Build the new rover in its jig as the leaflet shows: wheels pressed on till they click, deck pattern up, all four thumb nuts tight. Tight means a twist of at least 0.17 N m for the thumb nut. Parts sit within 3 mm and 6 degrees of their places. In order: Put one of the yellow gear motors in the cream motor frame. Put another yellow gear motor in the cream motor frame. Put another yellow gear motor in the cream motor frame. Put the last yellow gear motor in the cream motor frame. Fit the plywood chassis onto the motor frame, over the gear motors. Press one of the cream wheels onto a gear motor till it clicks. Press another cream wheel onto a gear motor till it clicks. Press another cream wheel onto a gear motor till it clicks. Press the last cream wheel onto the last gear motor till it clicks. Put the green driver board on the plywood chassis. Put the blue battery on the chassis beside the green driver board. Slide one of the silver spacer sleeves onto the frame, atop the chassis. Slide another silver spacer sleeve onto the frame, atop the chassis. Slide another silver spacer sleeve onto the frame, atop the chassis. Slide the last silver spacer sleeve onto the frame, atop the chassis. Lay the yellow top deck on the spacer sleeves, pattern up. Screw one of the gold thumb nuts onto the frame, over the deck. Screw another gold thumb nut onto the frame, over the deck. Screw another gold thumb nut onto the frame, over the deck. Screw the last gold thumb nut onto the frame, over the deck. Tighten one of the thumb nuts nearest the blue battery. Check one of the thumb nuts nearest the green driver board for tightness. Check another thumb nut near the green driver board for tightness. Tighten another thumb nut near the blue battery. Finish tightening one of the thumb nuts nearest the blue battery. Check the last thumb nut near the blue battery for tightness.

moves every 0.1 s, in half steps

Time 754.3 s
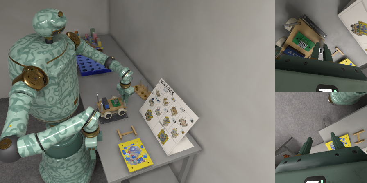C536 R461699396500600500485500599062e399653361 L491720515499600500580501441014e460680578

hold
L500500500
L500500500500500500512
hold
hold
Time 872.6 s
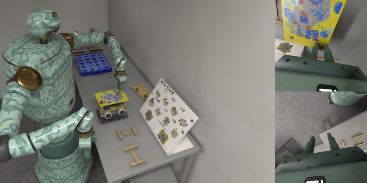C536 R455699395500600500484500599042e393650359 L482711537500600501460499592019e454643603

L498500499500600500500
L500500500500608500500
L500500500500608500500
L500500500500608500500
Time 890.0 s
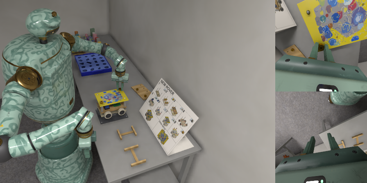C536 R455699395500600500484500599042e393650359 L482712537499600501401499512019e449665600

hold
L499500502500500500511
hold
hold
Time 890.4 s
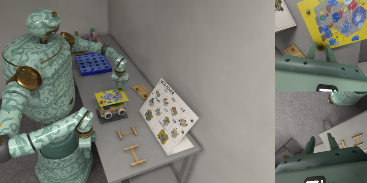C536 R455699395500600500484500599042e393650359 L482712537499600501401499512030e448665601

hold
L498498499500480500500
L500498500500446500500
L500500500500416500500e503492503
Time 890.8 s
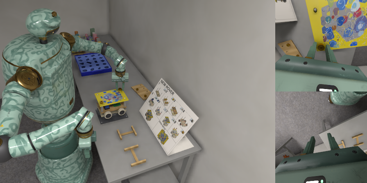C536 R455699395500600500484500599042e393650359 L482712537499600501400499494030e449664601

L500500500500400500500
L498498499500392500500
L500498500501388498500
L500500500500390500500
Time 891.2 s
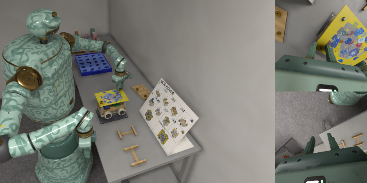C536 R455699395500600500484500599042e393650359 L482712537500600501440501420030e450661602

L500500500498390499500
L500498500498390499500
L497498501500390500500
L497498501500390500500
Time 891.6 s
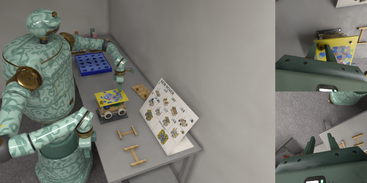C536 R455699395500600500484500599042e393650359 L482712537500600500518500402030e451657602

L500500500500390500500
L500500500500390500500e503492499
L500498500500390500500
L498498499500390500500
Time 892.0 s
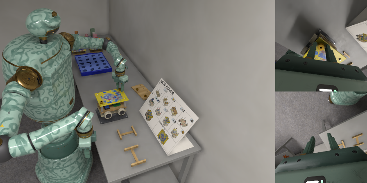C536 R455699395500600500484500599042e393650359 L482712537500600501584500445030e451655603

L498500499499390502500
L500500500499390502500
L499498502500388500500
L499498502500390500500
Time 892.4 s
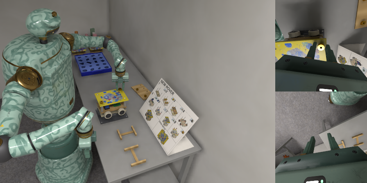C536 R455699395500600500484500599042e393650359 L482712537500600501597500523030e452651603

L498500499500390500500
L500500500500390500500
L498498499498390499500
L500498500500396500500
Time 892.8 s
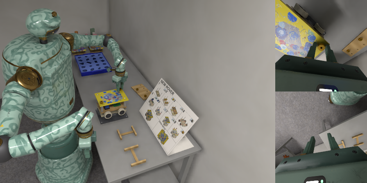C536 R455699395500600500484500599042e393650359 L482712537500600501550499586030e453648603

L500498500500404500500
L498500499500430500500
L497500501500466500500
hold
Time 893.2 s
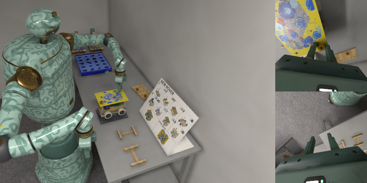C536 R455699395500600500484500599042e393650359 L482712537500600501511499599030e454646602

hold
L500498500500500500482
hold
hold
hold
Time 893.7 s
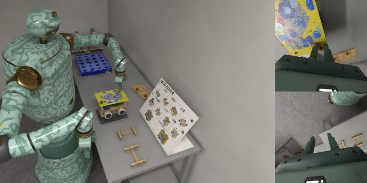C536 R455699395500600500484500599042e393650359 L482712537500600501511499599020e454646603

L500498500498520499500
L500498500500554500490
L500500500500580500500
L500500500500596500500
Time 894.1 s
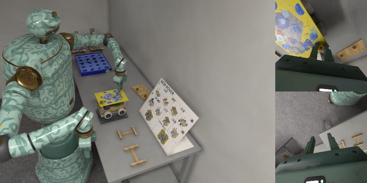C536 R455699395500600500484500599042e393650359 L482712537500600501544499590019e453647603

L498500499500604500500
L498500499500606500500
L498500499500606500500
L498500499500608500500
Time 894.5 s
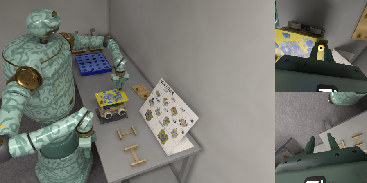C536 R455699395500600500484500599042e393650359 L482712537500600501594500534019e453650603

L498500499500606500500e496522498
L498500499500606500500
L498500499500606500500
L498500499500608500500
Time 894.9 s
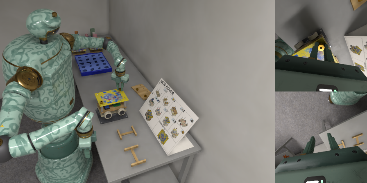C536 R455699395500600500484500599042e393650359 L482712537500600500594500466019e452654603

L498500499501606498500
L498500499501608498500
L498500499500608500500
L498500499500606500500
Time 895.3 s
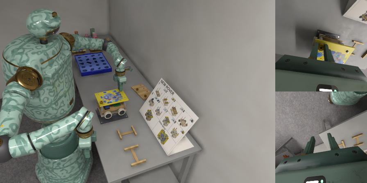C536 R455699395500600500484500599042e393650359 L482712537500600500533500406019e451657603

L497500501500606500500
L497500501500608500500
L497500501501602498500
L497500501501594498500
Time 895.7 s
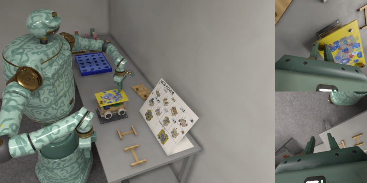C536 R455699395500600500484500599042e393650359 L482712537500600500466500406019e450660602

L498500499500568500500
L498500499500534500500
hold
hold
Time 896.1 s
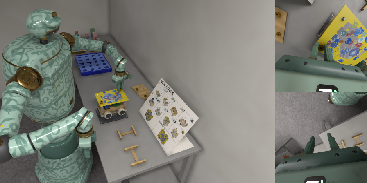C536 R455699395500600500484500599042e393650359 L482712537500600500432500427019e450661602

hold
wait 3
L497500501500500500514
hold
hold
